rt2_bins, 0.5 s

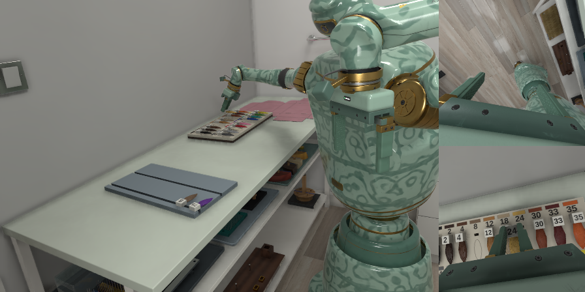R 278 -861 83, 37 -31 -88, -69 -72 -3, 22. L 336 333 251, -4 0 -100, 1 -100 0, 110. Base. Camera 704 827 490, -21 -92 -33, -96 25 -10

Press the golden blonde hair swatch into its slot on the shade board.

0 122 119 118 128 128 123 255 128 128 128 128 128 128 0 128 128 128
